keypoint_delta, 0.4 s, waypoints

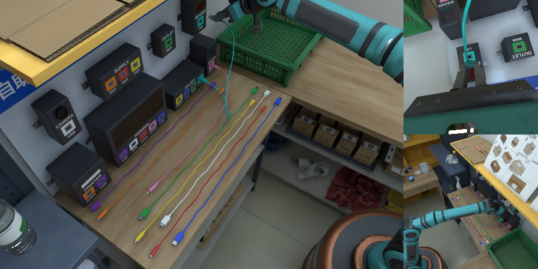R 60 596 1008, -67 59 44, -56 -1 -83, 16. Camera 906, 0 78 63, 100 0 0

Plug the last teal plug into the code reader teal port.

R487506516492498488510499515
